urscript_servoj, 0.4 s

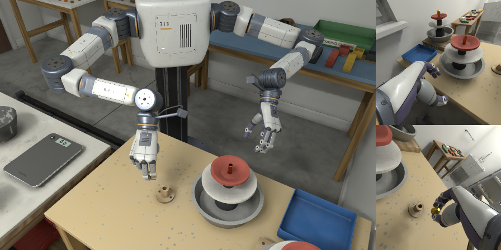R joints 80 37 -88 98 42 -79 81, 637 -160 98, 5 -2 -100, 96 -26 5, 14, tips 15 30 124, 24 59 125, 6 60 126, -10 41 57, -22 41 51. L joints 68 60 -76 113 51 -50 82, 579 182 116, 8 -49 -87, -98 -18 1, 60, tips 15 -9 125, 24 -84 125, 6 -84 125, -10 -40 66, -22 -39 60. Torso joints 634. Base. Camera 1250 -162 782, -76 14 -63, 18 98 0
servoj([1.3970, 0.6449, -1.5368, 1.7044, 0.7318, -1.3768, 1.4149]) # right
rq_move(217) # right
set_thumb([0.015, 0.030, 0.124]) # right
set_index([0.024, 0.059, 0.125]) # right
set_middle([0.006, 0.060, 0.126]) # right
set_ring([-0.010, 0.041, 0.057]) # right
set_little([-0.022, 0.041, 0.051]) # right
servoj([1.1832, 1.0497, -1.3324, 1.9727, 0.8982, -0.8713, 1.4331]) # left
rq_move(96) # left
set_thumb([0.015, -0.009, 0.125]) # left
set_index([0.024, -0.084, 0.125]) # left
set_middle([0.006, -0.084, 0.125]) # left
set_ring([-0.010, -0.040, 0.066]) # left
set_little([-0.022, -0.039, 0.060]) # left
set_torso([0.634])
set_base([0.000, 0.000, 0.0000])

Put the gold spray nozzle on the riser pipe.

servoj([1.5043, 0.4922, -1.4676, 1.5723, 0.8632, -1.3715, 1.2050]) # right
rq_move(254) # right
set_thumb([0.016, 0.046, 0.119]) # right
set_index([0.023, 0.053, 0.123]) # right
set_middle([0.006, 0.051, 0.122]) # right
set_ring([-0.010, 0.043, 0.055]) # right
set_little([-0.021, 0.041, 0.051]) # right
set_thumb([0.015, -0.010, 0.125]) # left
set_little([-0.021, -0.039, 0.060]) # left
